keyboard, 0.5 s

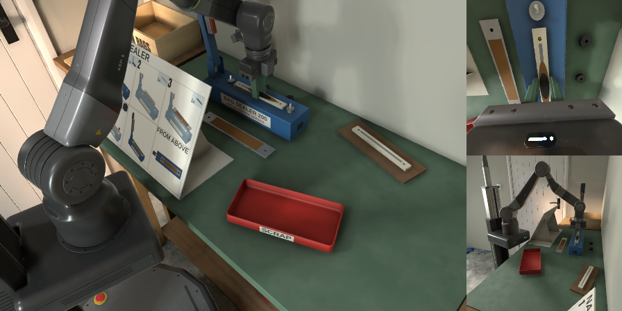R 28 651 908, 0 100 0, 69 0 73, 21. Base. Camera 736, -5 71 70, 100 7 0

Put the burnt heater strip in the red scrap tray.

> d4 r35 s45 q3 x10
